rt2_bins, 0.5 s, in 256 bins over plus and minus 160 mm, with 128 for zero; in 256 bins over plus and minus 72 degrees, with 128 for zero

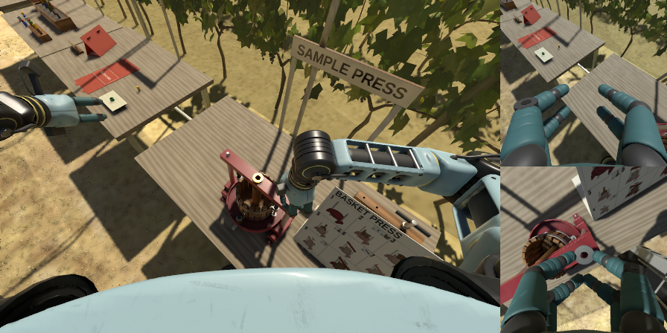R 302 -121 332, 0 -1 -100, -97 -24 0, 21, tips 18 -17 130, 19 20 131, -19 6 127, -19 -7 127. L 522 401 479, 76 1 -64, 0 -100 0, 40, tips 19 28 131, 19 -28 131, -19 -28 131, -19 28 131. Base. Camera 122 0 824, 52 -3 -86, -5 -100 0

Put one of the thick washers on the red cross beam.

0 127 129 122 128 128 128 242 128 128 128 128 128 128 128 128 128 128 128 128 128 128 128 128 128 128 164 128 128 128 128 128 128 128 128 128 128 128 128 128 128 128
